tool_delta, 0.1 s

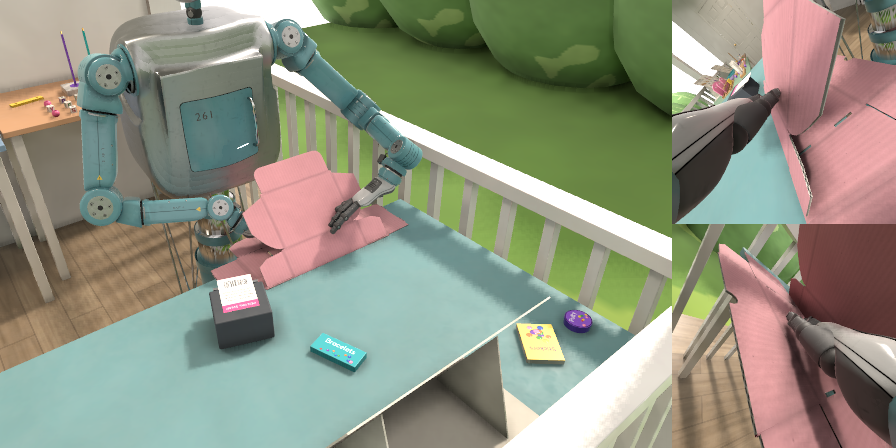R -158 908 1226, 27 96 -3, 96 -27 -11, 30, tips 55 104 74, 27 143 95, 4 155 100. L 58 823 1249, -9 99 -6, 81 11 58, 29, tips 54 -105 74, 27 -143 97, 4 -153 102. Base. Camera 1628, -1 55 84, 100 2 0

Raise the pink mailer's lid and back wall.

R499492509507500500485t499500500i499497503m501482516 L514502511498500504502t504502500i500500500m499500500 B500500500
